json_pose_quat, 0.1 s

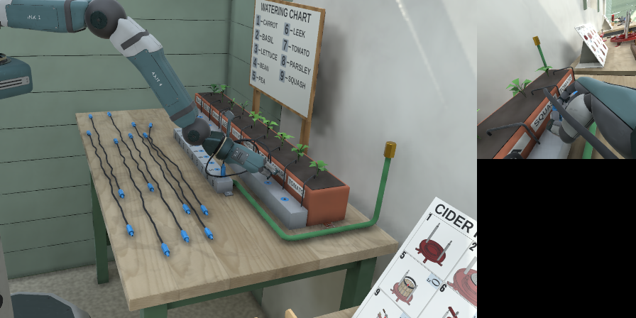R 405 -699 906, 76 -33 -56, -42 -90 -4, 2, tips 17 35 106, 19 58 108, 7 45 63. Base. Camera -662 -1162 1427, 81 43 -39, 49 -87 6
{"arm": {"position": [0.405, -0.699, 0.906], "rotation": [0.084, 0.859, -0.202, 0.462], "gripper": 0.002, "thumb": [0.017, 0.035, 0.106], "index": [0.019, 0.058, 0.108], "middle": [0.007, 0.045, 0.063]}, "base": [0.000, 0.000, 0.000]}

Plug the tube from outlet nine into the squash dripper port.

{"arm": {"position": [0.404, -0.699, 0.903], "rotation": [0.085, 0.860, -0.202, 0.462], "gripper": 0.000, "thumb": [0.019, 0.039, 0.105], "index": [0.020, 0.052, 0.104]}}
